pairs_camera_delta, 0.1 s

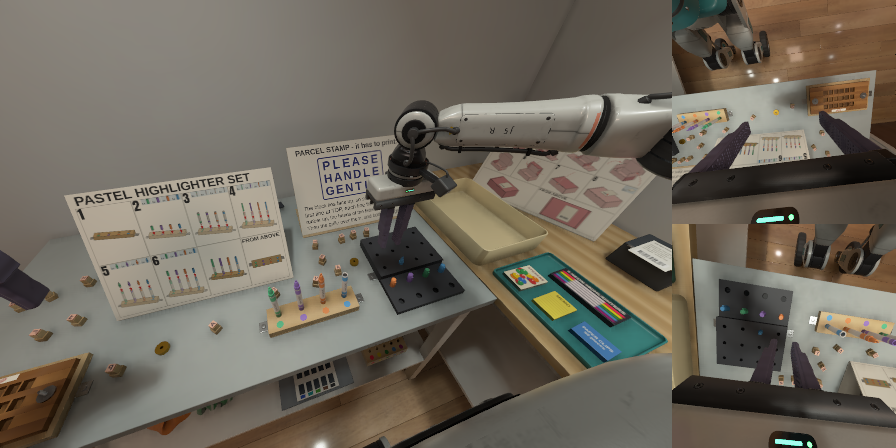R 125 37 526, -1 75 67, -95 20 -24, 26. L -398 91 226, 0 74 67, -94 22 -24, 128. Base. Head -19 42. Camera 1312, 0 -74 -67

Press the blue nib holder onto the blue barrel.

R: position x=+36 y=+9 z=+33 rotation rx=+0.2 ry=+0.2 rz=-0.2 | L: position x=+0 y=+0 z=+0 rotation rx=+0.0 ry=+0.0 rz=+0.0 | base forward=+0 left=+0 turn_left=+0.0 | head pan=+0.2 tilt=-0.1
